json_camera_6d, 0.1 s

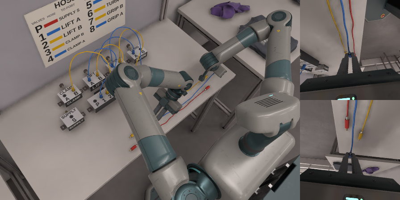R 377 -168 1436, 40 3 91, -65 -70 31, 13. L 5 107 1241, -54 73 41, 67 67 -32, 13. Base. Camera 2038, 9 -50 -86
{"right": {"position": [0.377, -0.168, 1.436], "rotation": [-0.645, 0.718, 0.263, -0.649, -0.696, 0.309], "gripper": 0.013}, "left": {"position": [0.005, 0.107, 1.241], "rotation": [0.512, -0.100, 0.853, 0.668, 0.671, -0.322], "gripper": 0.013}, "base": [0.000, 0.000, 0.000]}

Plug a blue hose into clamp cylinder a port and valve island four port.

{"right": {"position": [0.377, -0.202, 1.375], "rotation": [-0.758, 0.618, 0.209, -0.558, -0.780, 0.284], "gripper": 0.000}, "left": {"position": [0.009, 0.072, 1.184], "rotation": [0.568, -0.198, 0.799, 0.691, 0.642, -0.333], "gripper": 0.000}, "base": [0.000, 0.000, 0.000]}
